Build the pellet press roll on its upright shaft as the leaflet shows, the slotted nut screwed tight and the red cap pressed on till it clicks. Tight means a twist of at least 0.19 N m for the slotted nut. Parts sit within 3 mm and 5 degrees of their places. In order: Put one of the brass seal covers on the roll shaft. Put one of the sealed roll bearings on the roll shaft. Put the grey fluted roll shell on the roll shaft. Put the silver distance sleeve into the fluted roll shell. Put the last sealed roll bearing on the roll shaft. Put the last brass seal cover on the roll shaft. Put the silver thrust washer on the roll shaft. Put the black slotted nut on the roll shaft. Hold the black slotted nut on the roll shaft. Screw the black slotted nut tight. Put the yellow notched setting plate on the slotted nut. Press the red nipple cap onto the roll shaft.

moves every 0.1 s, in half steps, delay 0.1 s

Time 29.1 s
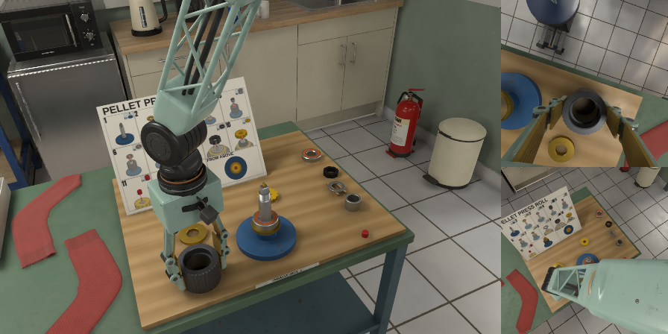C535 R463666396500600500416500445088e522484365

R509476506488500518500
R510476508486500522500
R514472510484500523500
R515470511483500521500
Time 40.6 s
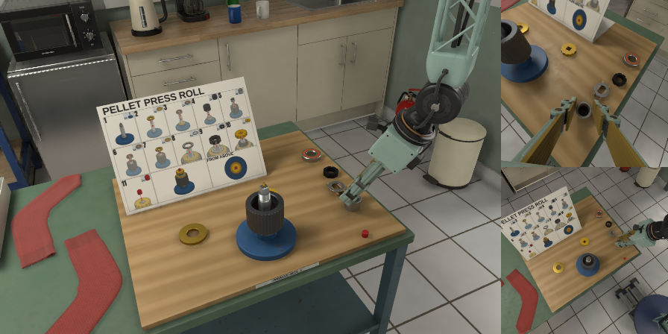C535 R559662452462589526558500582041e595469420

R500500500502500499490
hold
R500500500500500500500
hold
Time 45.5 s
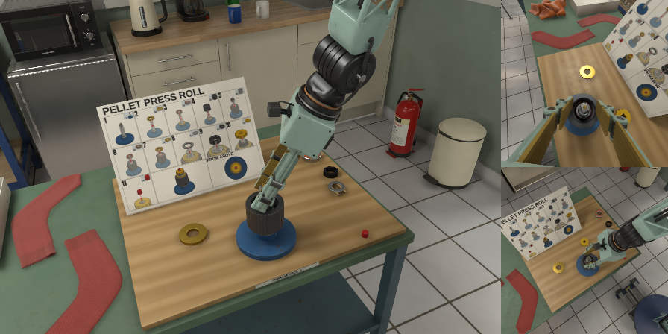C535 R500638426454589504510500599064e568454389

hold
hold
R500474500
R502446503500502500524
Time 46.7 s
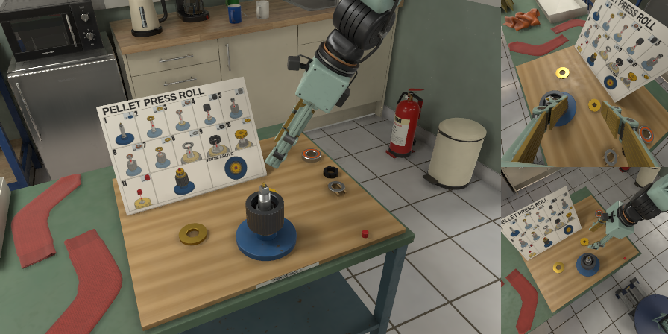C535 R511624450454588512526501596088e583447392

R545518608504518502500
R546518606504518502500
R545516605504518502500
R545518605506518501500
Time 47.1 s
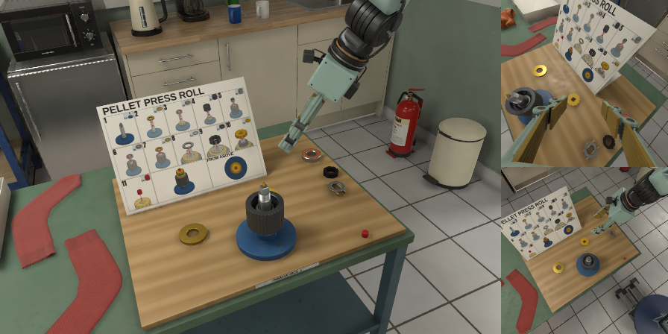C535 R522629474455587517538501592088e589453403

R545520608506518501500
R545522608504518502500
R543530604504518502500
R541538598506518501500
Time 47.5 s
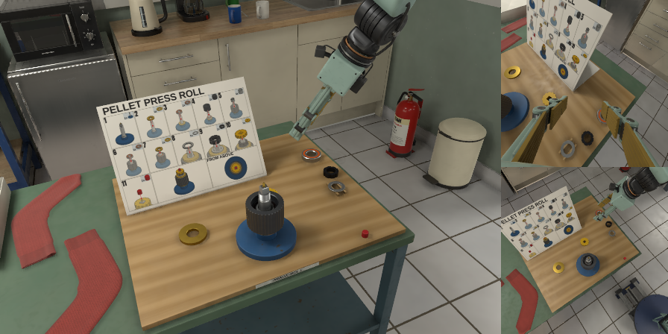C535 R532633495456587523549502587088e595461414

R536554587506512501500
R531568573503508501500
R518572548
R507566524
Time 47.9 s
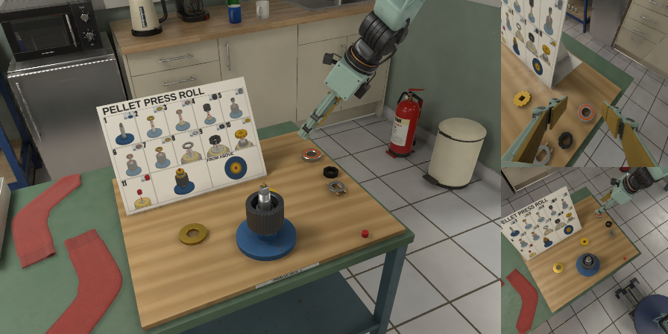C535 R539644510457587526554502584088e599474425

R500550510
R498534504
R497516499
R497508499
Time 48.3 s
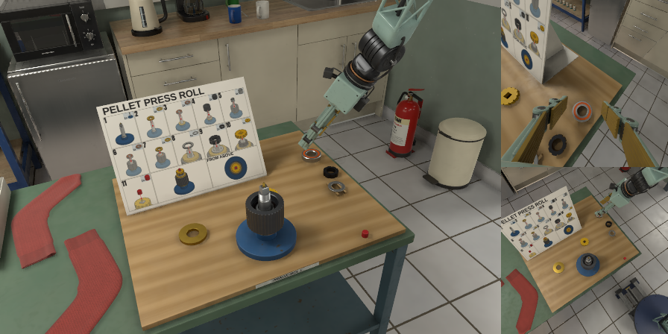C535 R540655514457586527555501584088e599482431

R497504499
hold
hold
hold
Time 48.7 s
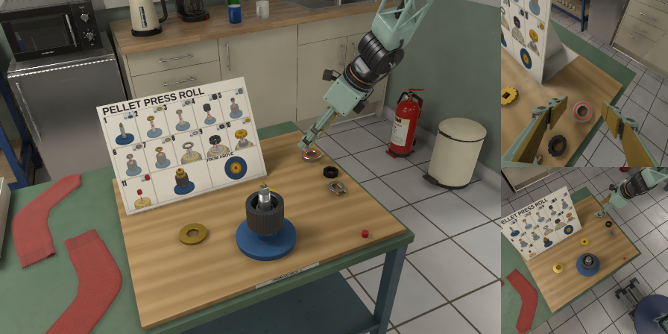C535 R540656513457586528555501583088e598483431

R500516500
R498532501
R498542501
R498538501
R500528500
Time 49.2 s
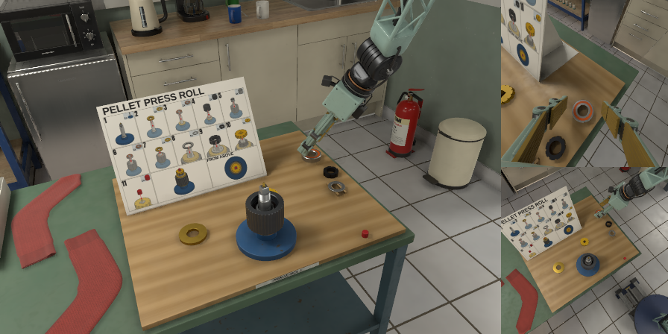C535 R540661514458586527555501583088e597487433

R501518502503500501460
R500508500502500499460
R500504500500500500460
R498504501500500500460
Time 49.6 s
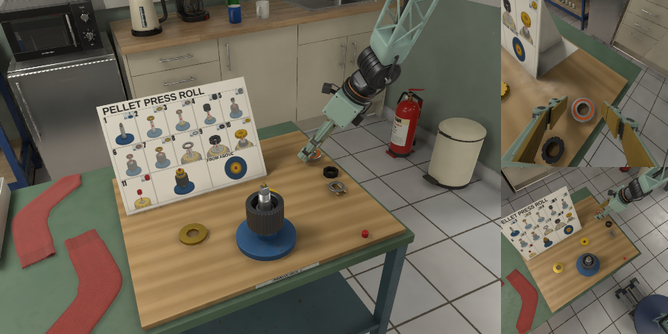C535 R540665514457586528555500584087e597491434

R501502502500500500460
R500500500500500500460
R500500500500500500490
R500500500500500500490
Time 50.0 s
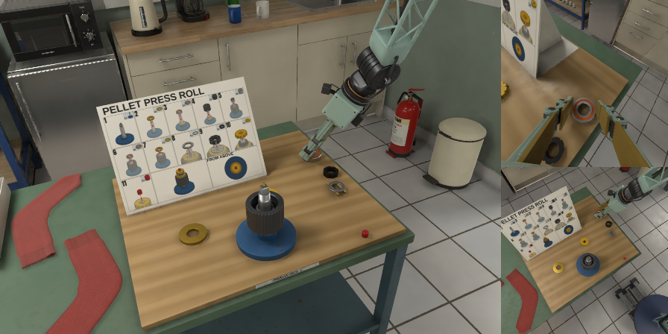C535 R540666514457586528555500584060e597491435

R500500500500500500490
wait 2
R500474500
R499446498
R498412494500496500500
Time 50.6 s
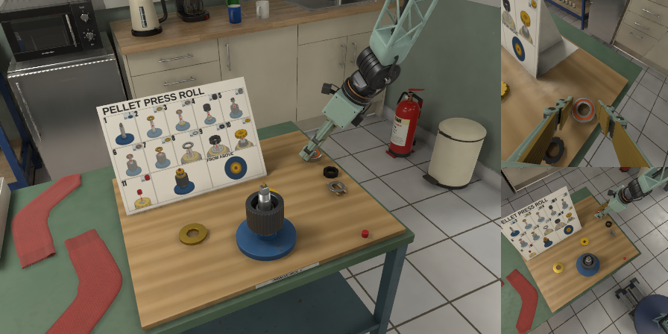C535 R540665514457586528555500584060e597490434

R496398488500490500500
R494392480499488498500
R488392472497486499500
R481398458497486499500
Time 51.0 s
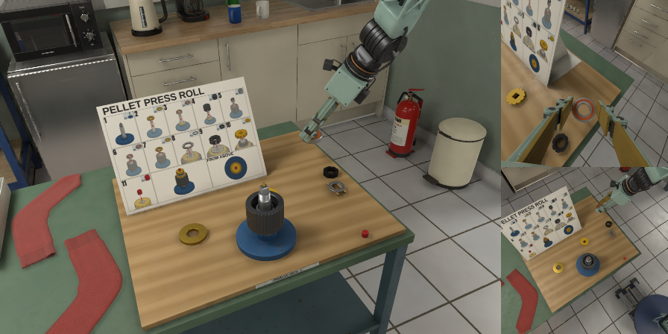C535 R539645512456586527551499586060e600475426

R475406442497486499500
R470418428498486501500
R466430419497486499500
R460446411497486499500
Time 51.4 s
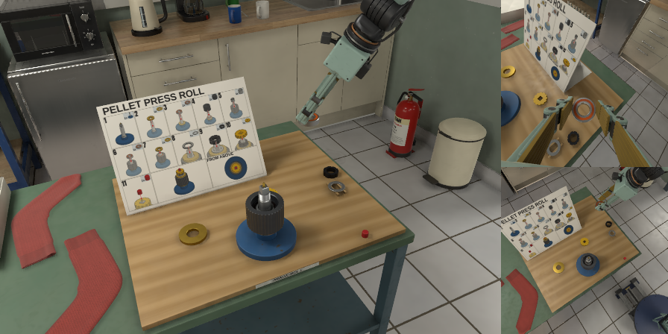C535 R534625501454586523543499590060e600459415

R455460402497484499500
R454474398498484501500
R454482398496486501500
R454490394496486501500
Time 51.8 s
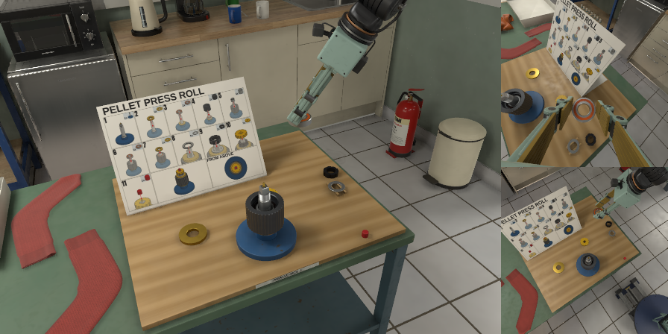C535 R525616482452586519534498594060e597449403

R454498394497484499500
R454500394498484501500
R455500395496484501500
R455500395496486501500
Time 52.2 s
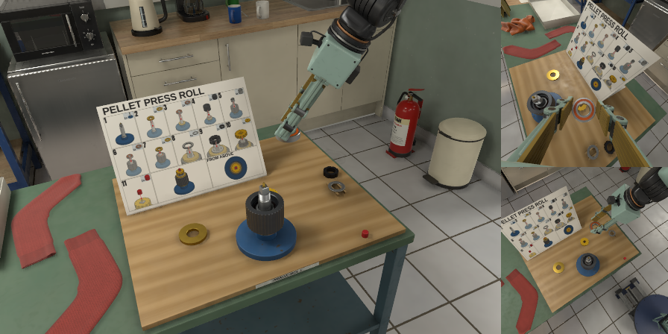C535 R516615460451586514525498597060e591443393

R455502395497486499500
R456502397498484501500
R458502403498486501500
R464512420496490501500
